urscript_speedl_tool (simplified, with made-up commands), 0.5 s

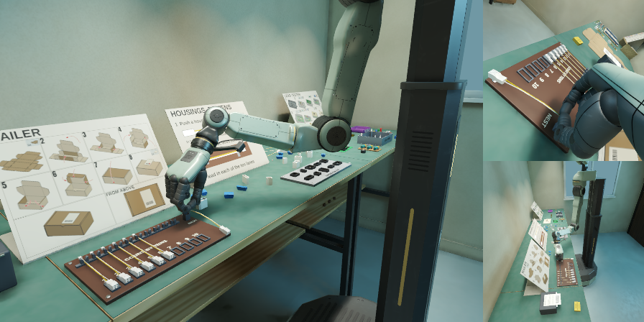R -147 341 763, -10 99 -6, -52 -10 -85, 0, tips 23 50 128, 26 64 131, 8 53 80, -13 50 72. Base. Camera 1157, 0 26 96, 100 2 0

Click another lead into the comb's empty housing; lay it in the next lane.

speedl(in_tool([-0.066, 0.145, -0.026, 0.00, 0.00, 0.00]), a=5)
rq_move(254)
set_thumb([-0.001, -0.007, 0.004])
set_index([-0.002, 0.006, 0.004])
set_middle([0.000, 0.000, 0.006])
set_ring([0.000, -0.001, 0.002])
set_base([0.000, 0.000, 0.000])
